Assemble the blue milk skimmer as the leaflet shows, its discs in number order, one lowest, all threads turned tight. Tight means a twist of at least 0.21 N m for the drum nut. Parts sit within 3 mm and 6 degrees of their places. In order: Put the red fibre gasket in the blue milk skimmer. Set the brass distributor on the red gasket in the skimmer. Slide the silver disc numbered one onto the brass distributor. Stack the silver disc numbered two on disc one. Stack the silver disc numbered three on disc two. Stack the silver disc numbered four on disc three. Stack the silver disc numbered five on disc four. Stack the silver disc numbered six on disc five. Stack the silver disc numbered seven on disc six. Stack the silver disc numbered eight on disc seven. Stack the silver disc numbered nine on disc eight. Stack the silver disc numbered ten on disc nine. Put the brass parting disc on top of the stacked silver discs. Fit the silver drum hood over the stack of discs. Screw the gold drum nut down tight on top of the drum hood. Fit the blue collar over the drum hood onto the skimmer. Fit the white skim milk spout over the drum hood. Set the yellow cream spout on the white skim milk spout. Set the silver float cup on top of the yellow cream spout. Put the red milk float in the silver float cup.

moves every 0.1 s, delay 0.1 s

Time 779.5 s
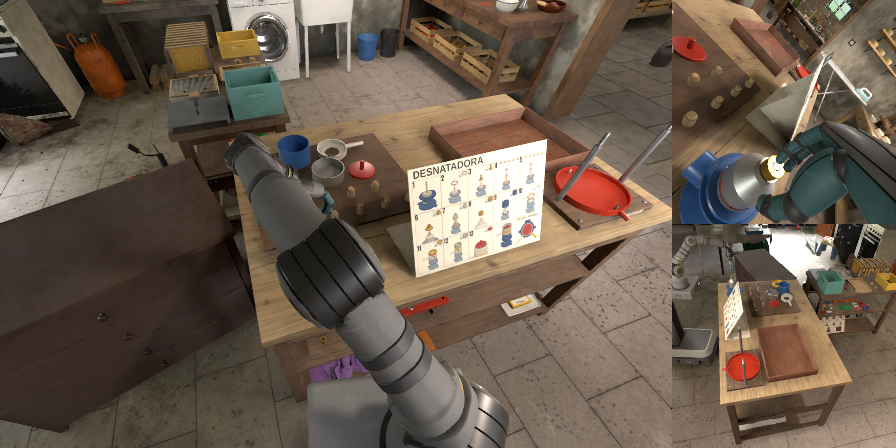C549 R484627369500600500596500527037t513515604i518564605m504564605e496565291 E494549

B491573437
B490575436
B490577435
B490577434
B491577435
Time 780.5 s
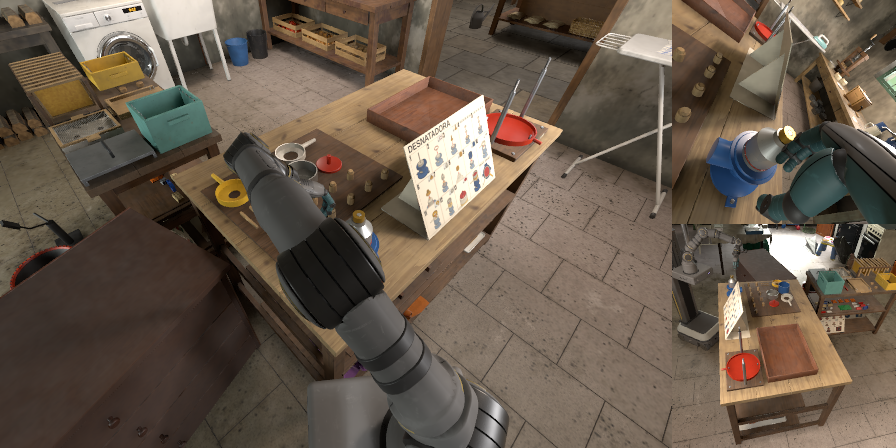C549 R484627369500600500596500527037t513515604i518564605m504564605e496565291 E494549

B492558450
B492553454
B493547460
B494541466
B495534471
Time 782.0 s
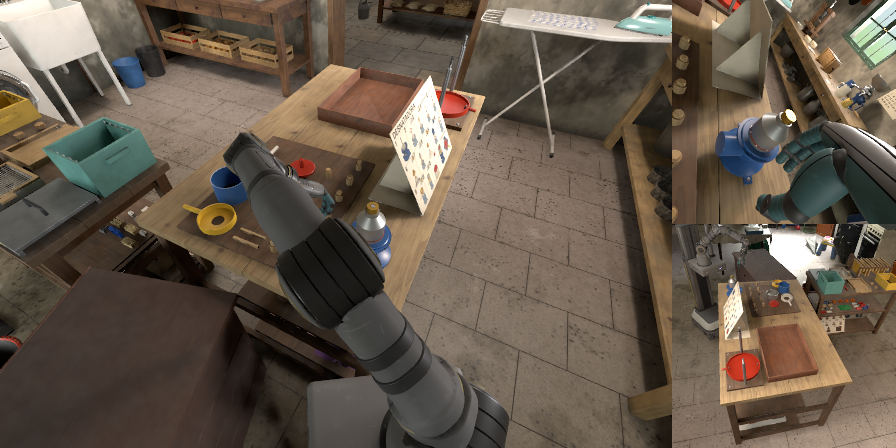C549 R484627369500600500596500527037t513515604i518564605m504564605e496565291 E494549

B506565439
B506562441
B506557446
B505547455
B503535467
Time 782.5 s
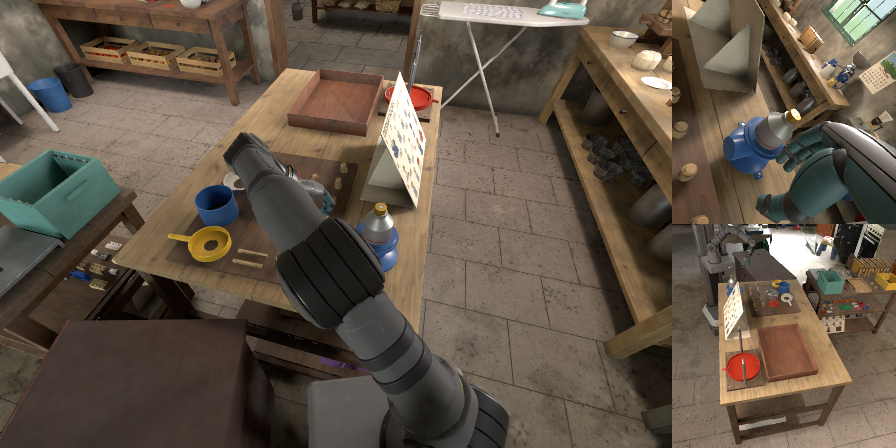C549 R484627369500600500596500527037t513515604i518564605m504564605e497565291 E494549

B501520481
hold
hold
hold
hold
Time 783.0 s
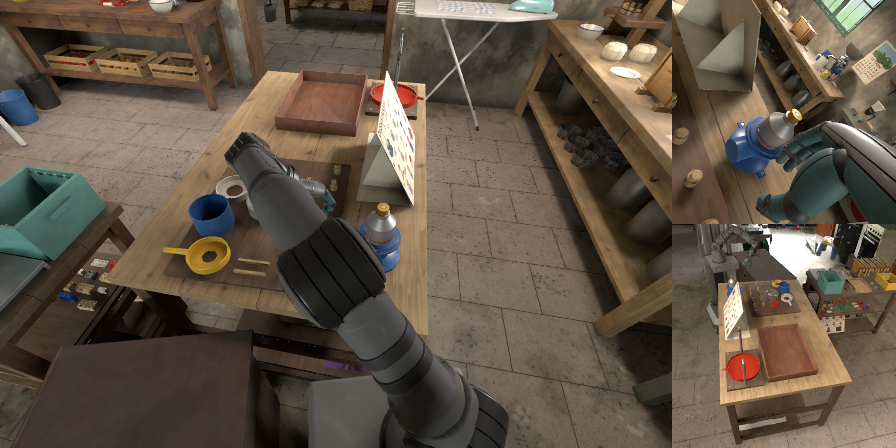C549 R485627369500600500596500527037t513515604i518564605m504564605e496565291 E494549

hold
hold
hold
B502502499
B509509496
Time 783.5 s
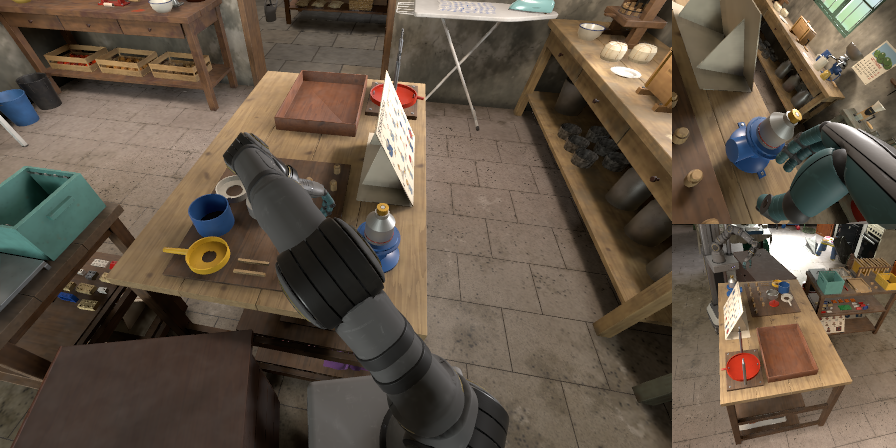C549 R484627369500600500596500527037t513515604i518564605m504564605e496565291 E494549

B515517494
B516518494
hold
hold
hold
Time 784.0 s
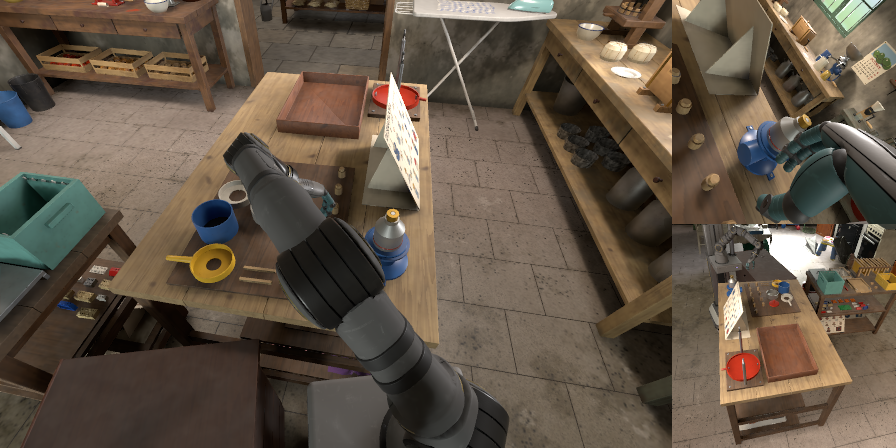C549 R485627368501600500596499527037t513515604i518564605m504564605e497565290 E494549

hold
hold
hold
hold
R497500499500496499500t500502500i500498500m500497500
R492501498501491498500t500508500i500492500m500492500
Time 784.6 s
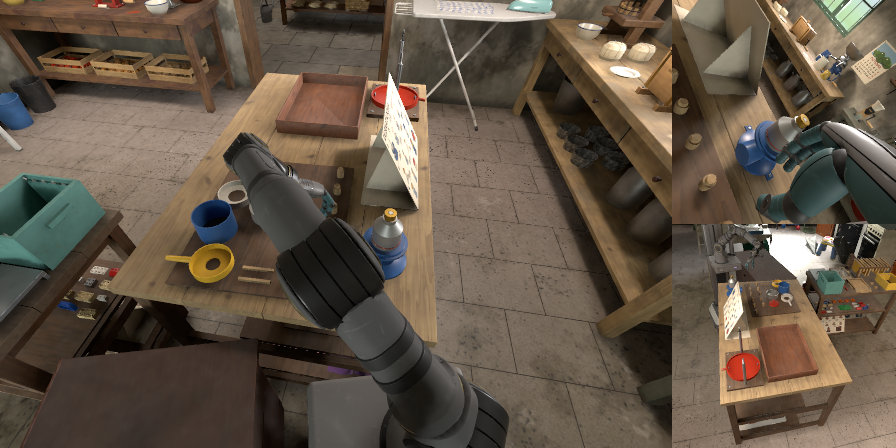C549 R484627369500600500596500527037t513515604i518564605m504564605e496565291 E494549

R485501496501485496500t500510500i500490500m500495500
R481502495502481495500t500504500i500495500m500495500
R477502494503478495500t500503500i500496500m500496500
R476502494503476495500t500502500
R475502495504476495500
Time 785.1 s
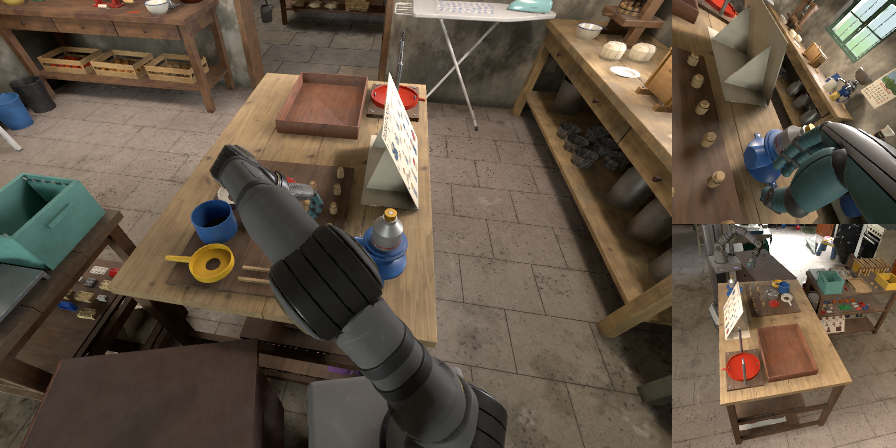C549 R478628367505600502589494545021t513522604i518555605m504556605e495564287 E494549

R475503496504476495500t500503499i500497499m500498499
R473504497505476495500t501511497i500492497m500495498
R473505498505476496500t500499500i500499500m500499500
R471506500505476496500t501505499i500497500m500498500
R471507502505476496500t499496502i500505502m500502501
